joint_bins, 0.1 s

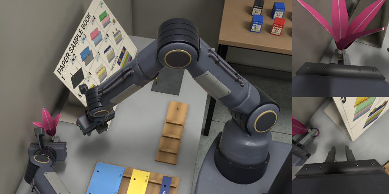R joints -32 50 -31 98 -20 31 67, 535 -167 85, 23 -19 -95, -64 -76 0, 31. L joints 8 91 49 49 -24 34 -71, 668 -126 34, 21 -79 -57, -97 -26 0, 12. Torso joints 531. Base. Camera 208 493 1134, 14 -61 -78, -98 -22 0

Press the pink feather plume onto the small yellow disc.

128 128 128 128 128 128 128 73 128 129 128 127 128 128 127 0 128 128 128 128
